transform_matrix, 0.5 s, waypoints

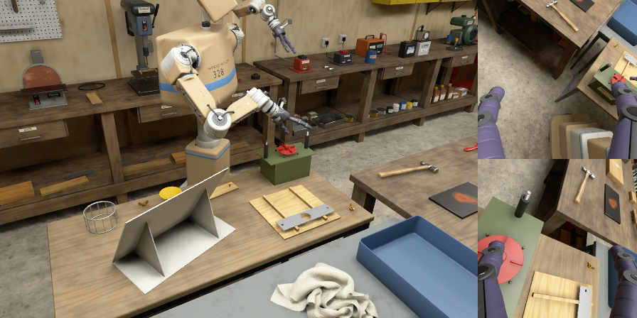R 465 -32 261, 64 42 -64, 76 -43 48, 126, tips 0 -74 147, 0 73 147. L 294 428 497, 65 -19 -73, -2 -97 24, 126, tips 0 75 146, 0 -74 147. Base. Camera 755 -1467 924, -32 81 -49, 93 37 1
right matrix: 0.072 0.764 0.641 0.465 0.800 -0.428 0.421 -0.032 0.596 0.483 -0.642 0.261; gripper: 0.126; thumb: 0.000 -0.074 0.147; index: 0.000 0.073 0.147
left matrix: 0.756 -0.018 0.654 0.294 0.142 -0.971 -0.191 0.428 0.638 0.238 -0.732 0.497; gripper: 0.126; thumb: 0.000 0.075 0.146; index: 0.000 -0.074 0.147
base: 0.000 0.000 0.000

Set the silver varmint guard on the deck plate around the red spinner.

right matrix: -0.348 0.698 0.625 0.448 0.927 0.158 0.340 -0.183 0.139 0.698 -0.702 0.297; thumb: 0.000 -0.075 0.146
left matrix: 0.757 -0.017 0.654 0.294 0.143 -0.971 -0.191 0.428 0.638 0.238 -0.732 0.497
